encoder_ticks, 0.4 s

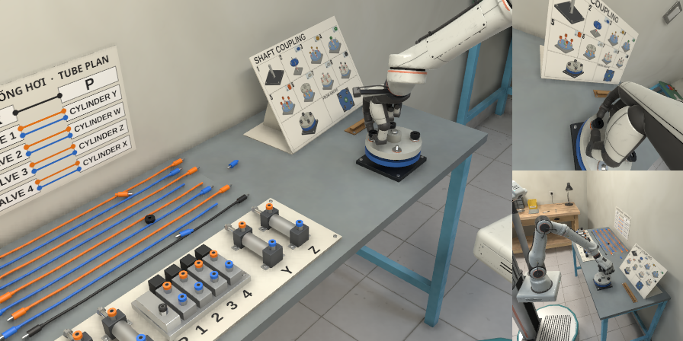R joints -21 12 122 -65 36 80, 596 125 80, 0 0 -100, 92 -40 0, 14, tips 24 41 155, 26 89 156, 9 64 93, -14 60 82, -31 58 75. Torso joints 516. Base. Camera -411 1036 880, 73 -39 -56, -50 -87 -4
1805,2179,3432,1313,2458,2963,14,24,41,155,26,89,156,9,64,93,-14,60,82,-31,58,75,516,0,0,2048

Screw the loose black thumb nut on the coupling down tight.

1805,2179,3432,1313,2458,2963,6,9,48,154,41,82,155,9,64,96,-14,60,86,-31,58,77,515,0,0,2048
